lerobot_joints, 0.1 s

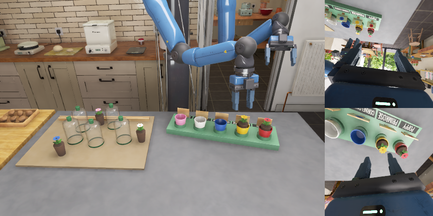R joints -27 31 80 -6 -102 31, 591 24 1055, 18 -2 -98, 10 100 0, 49. L joints 32 -2 135 42 -101 -42, 462 284 1161, 64 -37 -67, 50 87 0, 94. Torso joints 824. Base. Camera 1232 -470 1487, -84 22 -50, 27 96 -4
{"right_j1.pos": -27.3, "right_j2.pos": 31.2, "right_j3.pos": 79.7, "right_j4.pos": -5.7, "right_j5.pos": -101.9, "right_j6.pos": 31.2, "right_grip.pos": 52, "left_j1.pos": 32.2, "left_j2.pos": -2.3, "left_j3.pos": 134.9, "left_j4.pos": 41.9, "left_j5.pos": -101.4, "left_j6.pos": -41.8, "left_grip.pos": 100, "t1.pos": 823.6, "forward.pos": 0.0, "left.pos": 0.0, "turn_left.pos": 0.0}

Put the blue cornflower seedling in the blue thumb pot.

{"right_j1.pos": -24.0, "right_j2.pos": 28.8, "right_j3.pos": 87.2, "right_j4.pos": -5.4, "right_j5.pos": -106.8, "right_j6.pos": 28.1, "right_grip.pos": 52, "left_j1.pos": 32.1, "left_j2.pos": -2.3, "left_j3.pos": 134.9, "left_j4.pos": 41.8, "left_j5.pos": -101.4, "left_j6.pos": -41.7, "left_grip.pos": 100, "t1.pos": 823.5, "forward.pos": -0.1, "left.pos": -0.1, "turn_left.pos": 0.0}
